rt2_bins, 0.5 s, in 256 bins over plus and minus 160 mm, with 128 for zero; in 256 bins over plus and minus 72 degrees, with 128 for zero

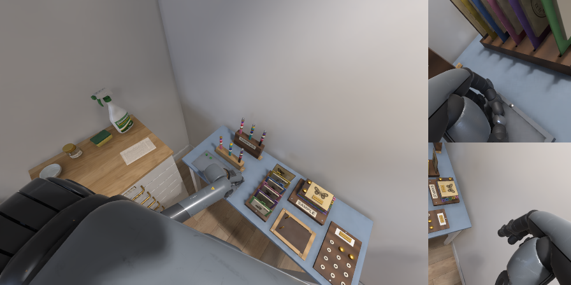R 253 -682 1361, -26 -12 -96, 93 24 -28, 96, tips 17 -13 122, 29 106 123, 6 107 125, -18 107 121. L 434 45 802, 0 1 -100, -76 66 0, 3, tips 17 -31 107, 25 -57 108, 6 -44 73, -13 -40 65. Base. Head 22 53. Camera 119 27 1559, 56 22 -80, 37 -93 0

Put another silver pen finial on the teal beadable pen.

0 128 128 128 128 128 128 0 128 128 128 128 128 128 128 128 128 128 128 128 131 129 185 128 128 120 254 128 127 128 128 130 128 128 128 125 128 128 125 128 128 128 128 128
